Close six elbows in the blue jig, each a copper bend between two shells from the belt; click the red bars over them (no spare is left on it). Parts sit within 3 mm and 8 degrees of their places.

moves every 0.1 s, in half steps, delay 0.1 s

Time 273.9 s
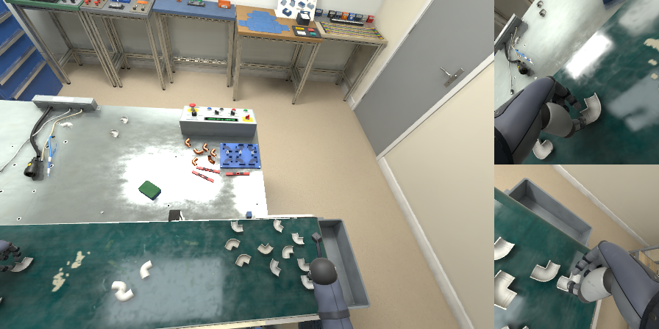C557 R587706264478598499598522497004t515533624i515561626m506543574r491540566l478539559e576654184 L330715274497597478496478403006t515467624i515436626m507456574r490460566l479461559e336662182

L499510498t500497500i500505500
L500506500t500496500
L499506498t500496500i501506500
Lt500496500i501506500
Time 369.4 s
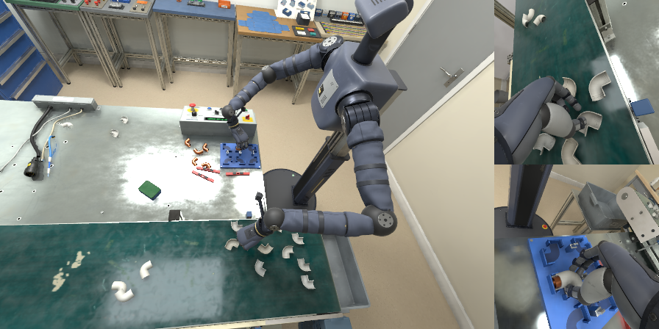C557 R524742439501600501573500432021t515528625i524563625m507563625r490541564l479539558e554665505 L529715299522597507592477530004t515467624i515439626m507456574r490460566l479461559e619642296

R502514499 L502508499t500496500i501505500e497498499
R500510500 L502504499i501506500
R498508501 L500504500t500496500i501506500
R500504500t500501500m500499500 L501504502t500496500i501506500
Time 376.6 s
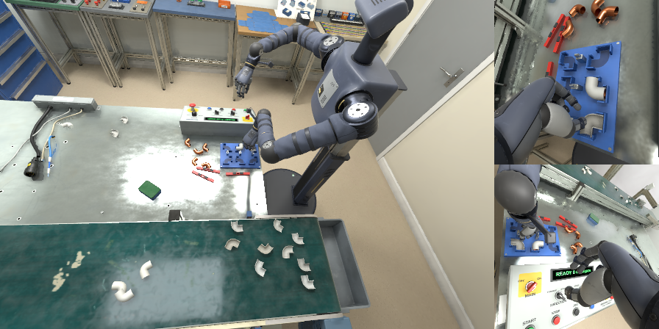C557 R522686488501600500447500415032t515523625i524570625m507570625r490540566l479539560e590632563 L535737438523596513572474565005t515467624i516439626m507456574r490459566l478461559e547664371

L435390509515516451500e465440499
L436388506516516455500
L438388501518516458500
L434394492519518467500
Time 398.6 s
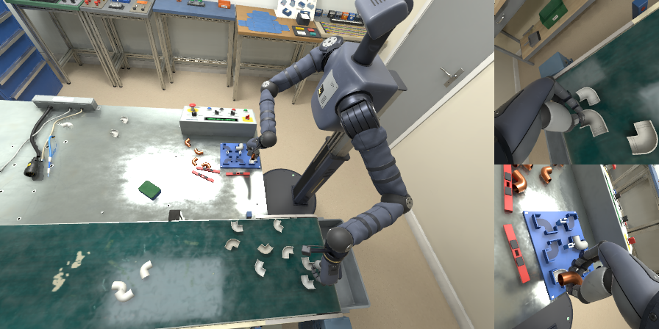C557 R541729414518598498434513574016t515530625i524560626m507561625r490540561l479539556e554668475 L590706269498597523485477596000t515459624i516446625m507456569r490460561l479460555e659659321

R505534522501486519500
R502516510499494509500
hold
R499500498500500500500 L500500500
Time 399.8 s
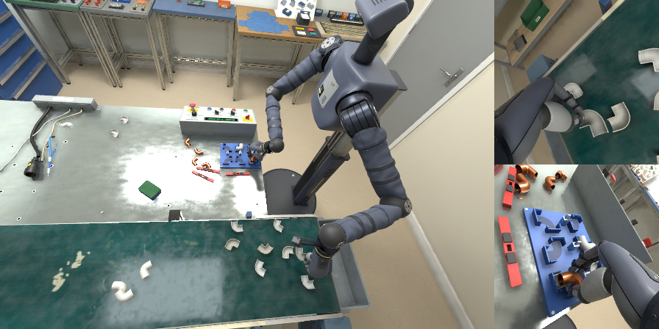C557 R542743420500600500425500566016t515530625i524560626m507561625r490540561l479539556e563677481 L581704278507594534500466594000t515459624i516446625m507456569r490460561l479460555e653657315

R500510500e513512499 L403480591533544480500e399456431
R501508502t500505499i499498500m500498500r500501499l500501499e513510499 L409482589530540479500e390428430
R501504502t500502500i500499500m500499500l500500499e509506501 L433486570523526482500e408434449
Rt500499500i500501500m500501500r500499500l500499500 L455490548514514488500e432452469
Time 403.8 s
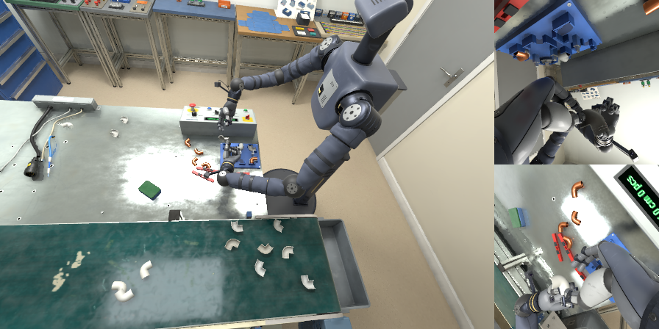C557 R497700433502525403457588522040t515519624i524574625m507574625r490540566l478539559e574677521 L504708417487458590457420457000t515459625i516446626m507456569r490459561l479460555e571677340

R501506476502500499500 L497482536i500503499
R499504487 L496486532m500500501r500500501l500501501
R500502494t500505500i500495500m500495500 L498490522
R500500496 L499494513
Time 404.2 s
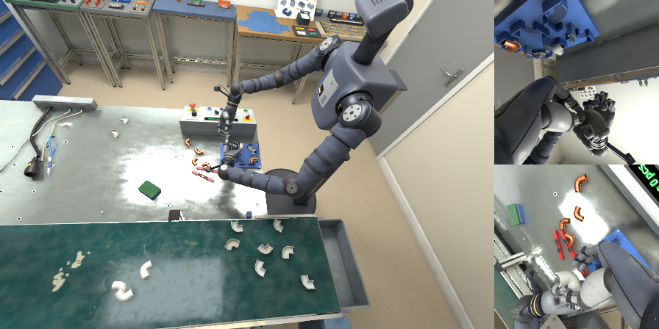C557 R497701428502527404458588523040t515519624i524574625m507574625r490540566l478539559e572678516 L504705423486458590457421456000t515459625i516446626m507456569r490459562l478460556e571678341

Ri500495500m500495500 L499496507
Rt500503500i500495500m500495500 L499498503
Rt500503500i500496500m500495500 L501498502
Rt500503500
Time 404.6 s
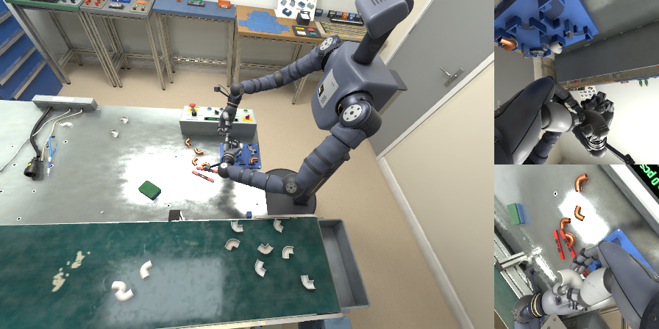C557 R498701427502527404458588523027t515525624i524567625m507567625r490540566l478539559e572678516 L504705425486458590457421456000t515459624i516446626m507456570r490459562l478460556e571678342

Rt500504500
Rt500501500i499499500 L500500500
R500502500r500501499l501500499
Rt500502499i500497499m500497499r500501498l501501498
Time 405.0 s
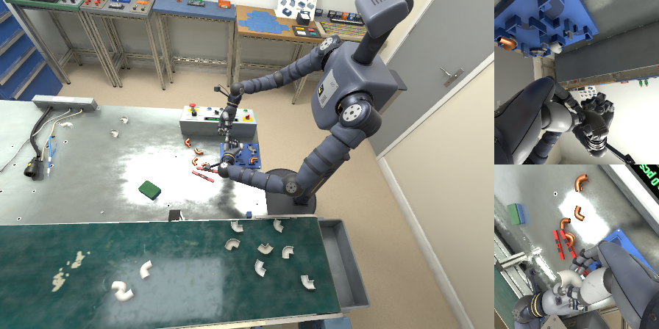C557 R498701427502527404458588523024t515527624i524565625m507565625r490540565l478539559e572678516 L504704425486458590457421456000t515459624i516446626m507456570r490459562l478460556e571678341

hold
Ri500498500r500500498l500500498
Rm500499500l500500499
hold
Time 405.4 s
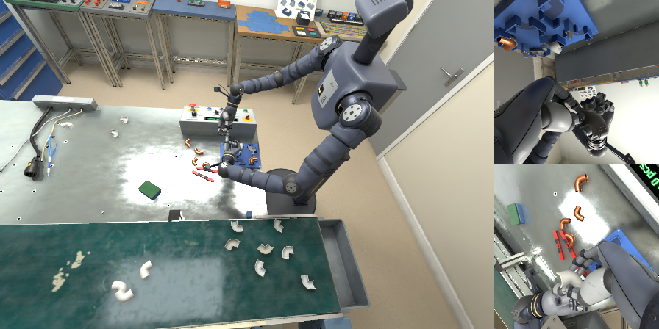C557 R497701427502527404458588523022t516527624i524564625m507563625r490541563l479540557e572678516 L504704425486458590457421456000t515459624i516446626m507456570r490459562l478460556e571678341

hold
Lt500498499i500502499
Lt500499500i500501500
Lt500501500i500499500
Lt500503500i500498500
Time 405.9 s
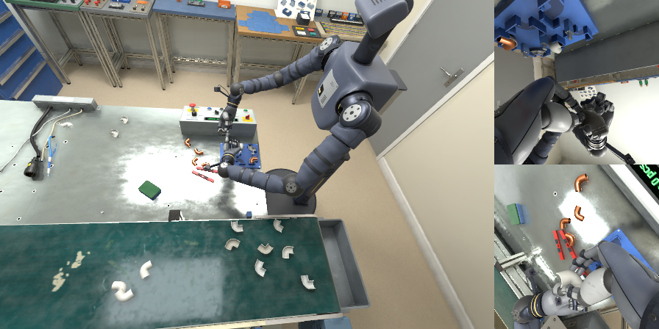C557 R497701427502527404458588523022t516527624i524563625m507563625r490540563l479540557e572678516 L504704425486458590457421456000t515459624i516445626m507456570r490459562l478460556e571678342

Lt500503500i499497500
Lt500503500
Li500499500m500500501r500500501l500500501
Lm500500502r500500502l500500502
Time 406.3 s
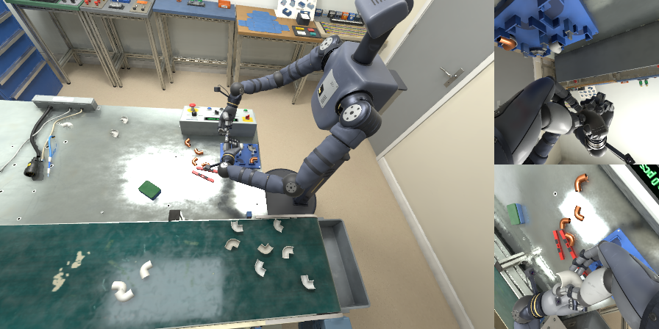C557 R497702427502527404458588523022t515527624i524563625m507563625r490540563l479540557e572678516 L504704425486458590457421456000t515463624i516442626m507456570r490459562l478460556e571678342

Lm500500502r500500502
R501498504 L500502496m500500502r500500502l501500502
R500496511 L503504490m500500502
R500494522 L503508481r500500501
R499490530 L506514472m500500501r500501501
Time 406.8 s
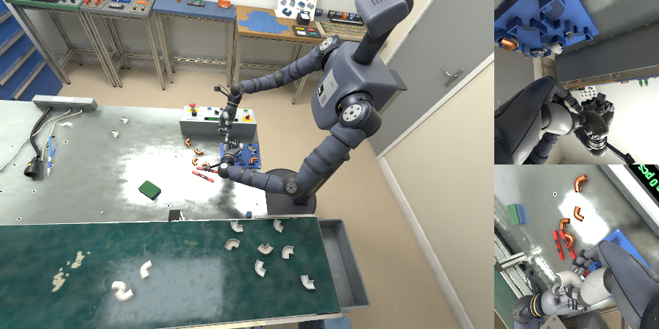C557 R498701428502527404458588523022t515527624i524563625m507563625r490540563l479540557e572678517 L504705424486458590457421456000t515463624i516442626m507456573r490459565l479461559e571678341

R500488539 L506518461
R503488540502500499500 L507516458499500503500t500504500i499497500
R512488519506498500500 L504506466499502509500
R528488495515494500500 L503496469499504520500
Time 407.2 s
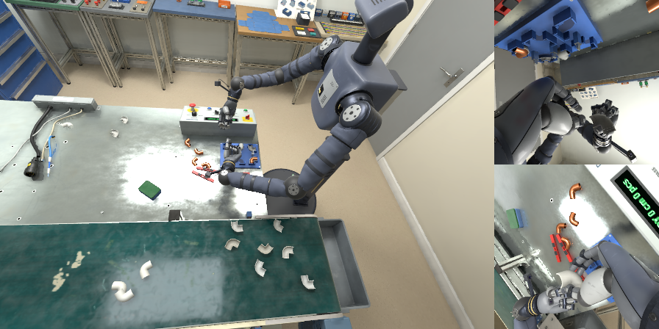C557 R498699436501527404458587524022t515527624i524563625m507563625r490540563l479540557e574676522 L505708416486459590457421457000t515464624i516442626m507456574r490460566l479461559e573677339

R550482475529490501500 L503488454498508538500i500499500
R572478465540488503500 L504484434496510553500
R590480457549486504500 L504480419496512566500e507476458
R598494454556484505500 L506482409497514572500
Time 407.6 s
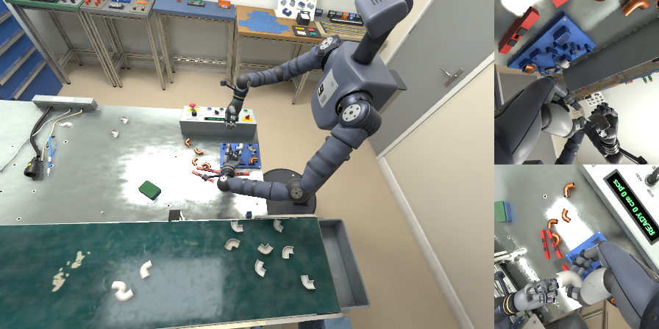C557 R508696433507546412455581538022t515527624i524563625m507563625r490540563l479540557e571674522 L506706406502459591478411460004t515467624i516440626m507456574r490460566l479461559e574675334

R590524457557482507500 L505484405495516573500
R578556462556482510500e464498437 L505488405493518574500
R561580469556482512500 L503488406491518573500
R546592475555482512500 L504488408488520572500
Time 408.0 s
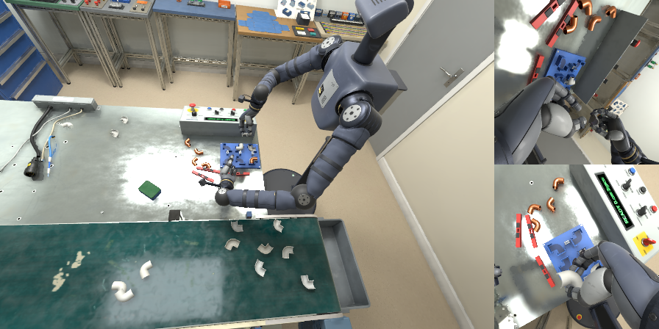C557 R528702425512579440444556562022t515527624i524563625m507563625r490540563l479540557e563673511 L509703385533473590525410464004t515467624i516440626m507456574r490460566l479461559e576670325

R540598477554482515500 L506490407486520572500
R539600478552482516500e496512415 L507490405483522571500
R535590479547484515500e501510418 L507490405481522570500
R526572485538488515500e509512427 L505488405478524569500
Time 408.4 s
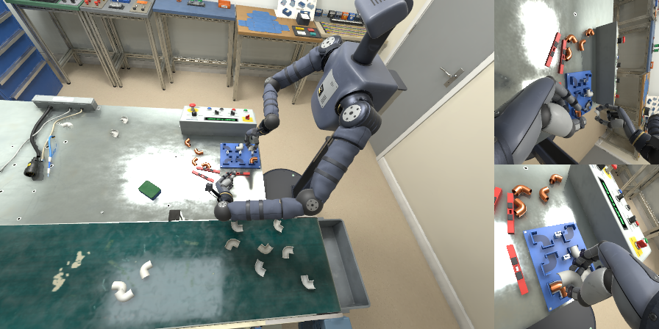C557 R538725421508597478431521569022t515527624i524563625m507563625r490540563l479540557e560675494 L511702364553507584564431466004t515467624i516440626m507456574r490460566l479461559e579664317

R520550490525492509500e512510450 L508490406473526567500
R511530496515496505500 L505490405470526564500
R504512500506498504500 L505492405466528561500
L506494407463530558500e529460465
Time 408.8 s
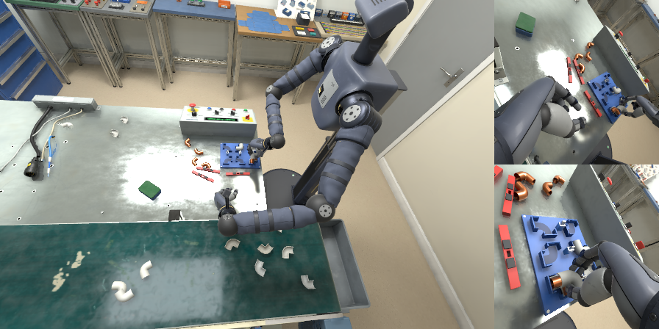C557 R542737419501600500426501567022t515527624i524563625m507563625r490540563l479540557e562677482 L512702342553551568585464462004t515467624i516440626m507456574r490460566l479461559e584657309

L504496408457532554500
R502500499 L503498406453532549500
L501504407449534544500
L500510409446534537500
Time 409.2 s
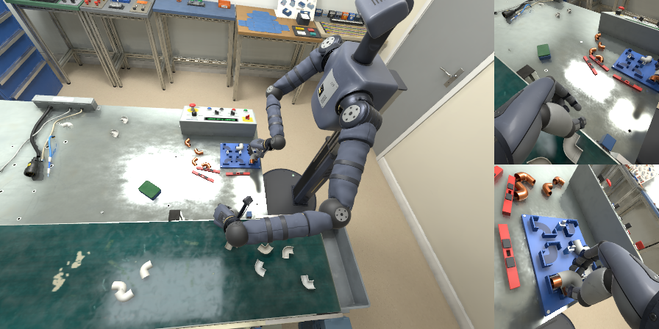C557 R542737419500600500425499566022t515527624i524563625m507563625r490540563l479540557e563677482 L512702319536587534585485449004t515467624i516440626m507456574r490460566l479461559e591648302

L499516418450532527500
L498516432458528519500
L498514453470520512500
L500510474481512506500
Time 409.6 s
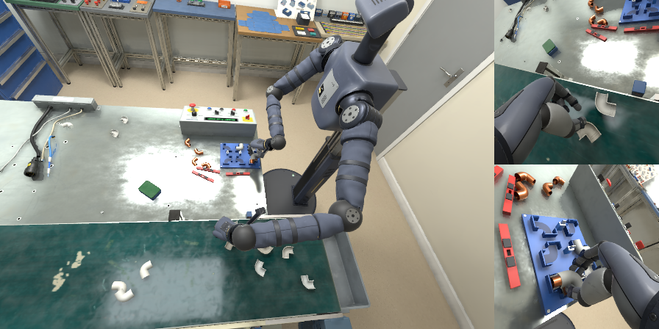C557 R542737419500600500425500567022t515527624i524563625m507563625r490540563l479540557e563677482 L511706299518598492574481435004t515467624i516440626m507456574r490460566l479461559e595643299

hold
L500500500498500501500
L500500500
hold
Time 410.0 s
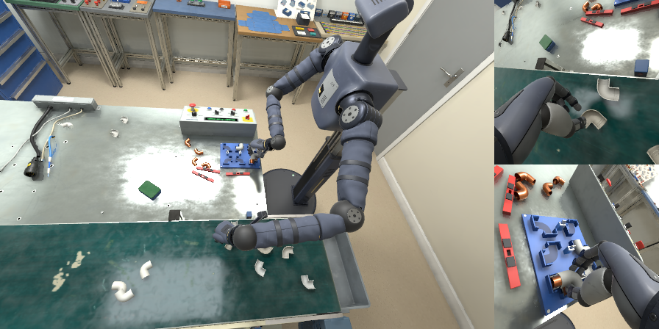C557 R542737419500600500425500567022t515527624i524563625m507563625r490540563l479540557e563677482 L511707295515597483571477433004t515467624i516440626m507456574r490460566l479461559e595643299

R499506503
R498518505496500500500
R498530505494500500500
R500530504496500500500
R501524502
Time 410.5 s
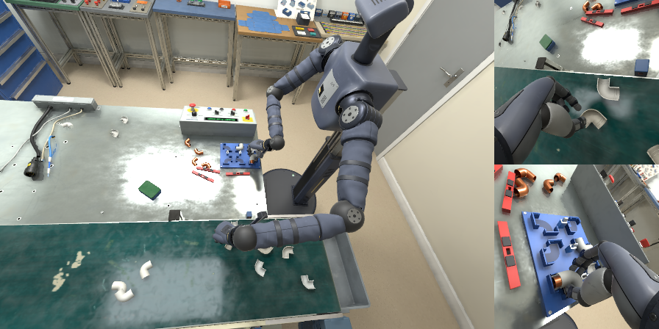C557 R541741420500600498425501567022t515527624i524563625m507563625r490540563l479540557e564678483 L511707295515597483571477433004t515467624i516440626m507456574r490460566l479461559e595643299

R500518500
R499512498
R501508497
R502506499t500501500
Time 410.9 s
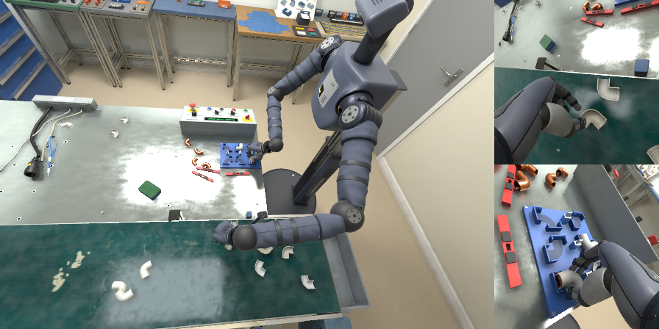C557 R541745420500600497425502566022t515527624i524563625m507563625r490540563l479540557e565679483 L511707295515597483571477433004t515467624i516440626m507456574r490460566l479461559e595643299

Rt500501500i500499500
Rt500499500i500501500m500501500
Rt500498500i500503500m500503500
Rt500497500i500504500m500504500
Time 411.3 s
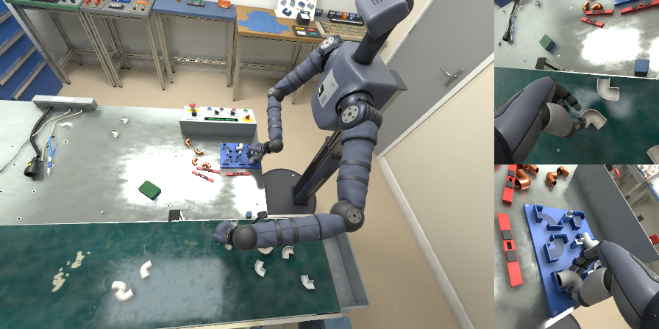C557 R542746420500600497425502566022t515526624i524564626m507564625r490540563l479540557e566680483 L511707295515597483571477433004t515467624i516440626m507456574r490460566l479461559e595643299

Ri500505500m500505500r500500501l500500501
Ri500504500m500504500
hold
R500496500t500498500
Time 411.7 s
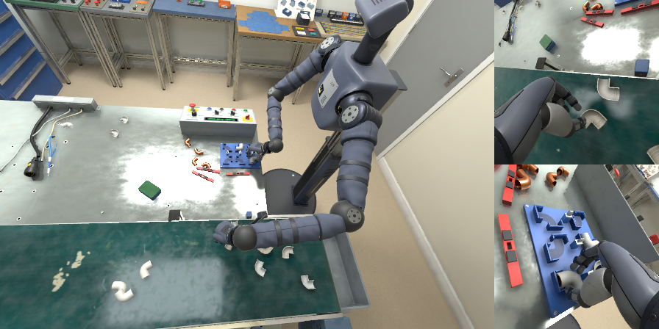C557 R542746420500600497425502566030t515524624i524569625m507569625r490540563l478540557e566680483 L511707295515597483571477433004t515467624i516440626m507456574r490460566l479461559e595643299

R500486500
R501474502t500499500e487492505
R501460502t500501500r500500501l500500501e483488507
R500454500r500500502e487488505
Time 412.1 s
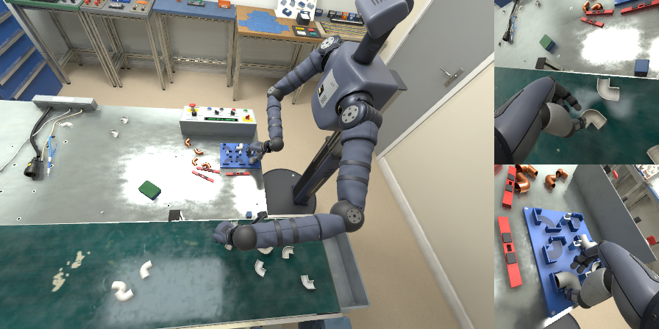C557 R542743420500600497425502566032t515523624i524570626m507570625r490540564l478540558e564679483 L511707295515597483571477433004t515467624i516440626m507456574r490460566l479461559e595643299

R498458501t500501501e488490503
R500470500l501500501
R500484500r500500501
hold
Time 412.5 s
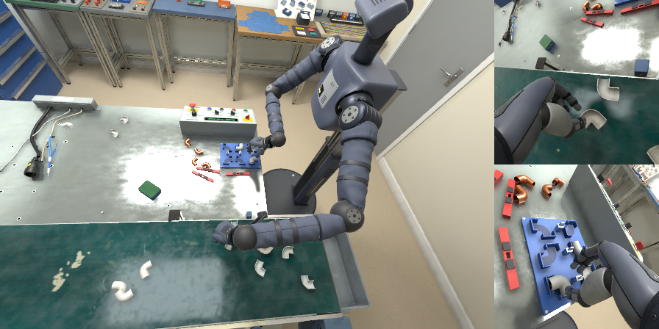C557 R542734420500600497425502566031t515524625i524570626m507570625r490540565l478540559e562677484 L511707295515597483571477433004t515467624i516440626m507456574r490460566l479461559e595643299

hold
R502492510499496496500 L498504505500504500500
R507480523497490493500 L495512509500508500500
R512460545492480486500 L494528507
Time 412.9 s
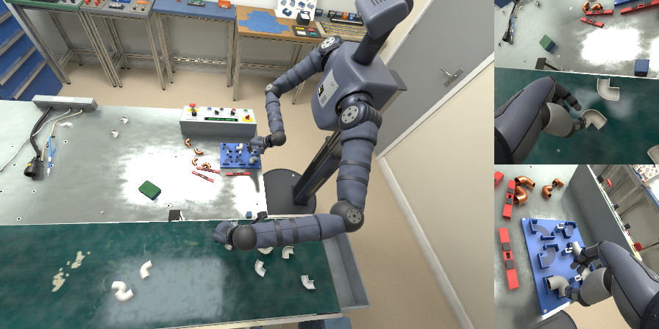C557 R542733421501600496424503565031t515524625i524570626m507570625r490540566l479540559e561676486 L511708296515597483570478433004t515467624i516440626m507456574r490460566l479461559e595643299

R518444566489470478500e482468604 L497540503
R522428582488464475500e485452623 L501534502
R526416586487462473500e496444629 L503522501
R530408585487464477500e506440623 L501514502
